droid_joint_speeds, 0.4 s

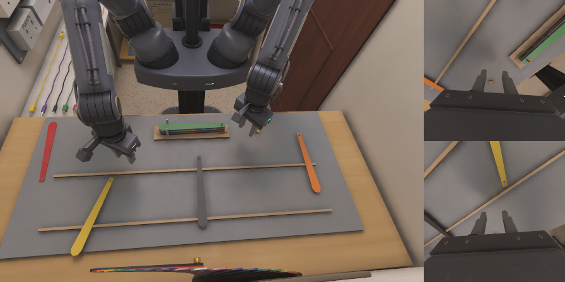R joints -12 40 -16 90 -13 51 37, 517 -219 922, 0 0 -100, -49 -87 0, 35. L joints -9 32 1 109 -29 48 -21, 430 163 922, -2 2 -100, -78 -62 0, 35. Torso joints 530. Base. Camera 857 -36 1552, -52 10 -85, 8 99 7

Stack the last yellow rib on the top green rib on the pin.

[0.15, 0.11, 0.05, -0.28, -0.01, 0.08, -0.25, 0.68, 0.30, -0.05, -0.21, -0.20, 0.15, 0.03, 0.13, 0.68, 0.000, 0.000, 0.000, 0.000]
